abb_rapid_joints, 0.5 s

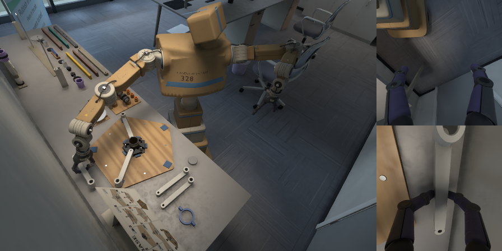R joints 77 54 -91 28 -65 -3 127, 408 -684 39, 10 -24 -97, 45 -85 26, 19, tips 0 -16 145, 0 20 145. L joints 131 66 -124 125 -84 14 55, 300 402 183, 0 0 -100, 0 100 0, 126, tips 0 75 146, 0 -74 147. Torso joints 500. Base. Camera 1021 -363 1067, -60 23 -76, 25 96 9
T_ROB_R: MoveAbsJ [77.1,54.3,-90.6,27.7,-65.5,-3.0,127.0], vmax, fine, tool0;
T_ROB_R: g_MoveTo 19.3;
T_ROB_R: Set_thumb [0.0,-15.9,145.0];
T_ROB_R: Set_index [0.0,20.0,145.5];
T_ROB_L: MoveAbsJ [130.7,66.0,-123.9,124.8,-83.5,14.0,55.1], vmax, fine, tool0;
T_ROB_L: g_MoveTo 126.1;
T_ROB_L: Set_thumb [0.0,74.6,146.0];
T_ROB_L: Set_index [0.0,-74.0,146.6];
Set_torso [500.1];
Set_base [0.0,0.0,0.0];

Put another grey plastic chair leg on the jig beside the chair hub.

T_ROB_R: MoveAbsJ [88.4,62.1,-97.4,46.0,-76.5,-4.0,94.8], vmax, fine, tool0;
T_ROB_R: g_MoveTo 4.7;
T_ROB_R: Set_thumb [0.0,16.7,124.9];
T_ROB_R: Set_index [0.0,-27.4,113.6];
T_ROB_L: MoveAbsJ [130.5,65.9,-124.0,124.7,-83.4,13.9,55.1], vmax, fine, tool0;
T_ROB_L: Set_index [0.0,-74.1,146.5];
Set_base [0.1,0.1,0.0];
